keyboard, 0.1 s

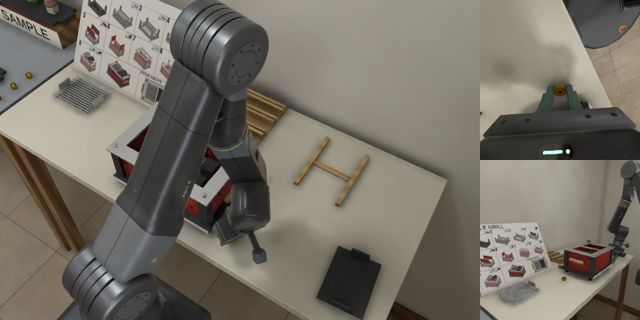R 5 969 546, -13 96 25, -88 0 -47, 25. Base. Camera 984, 1 78 63, 100 -2 0

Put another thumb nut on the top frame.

> r3 s1 x25
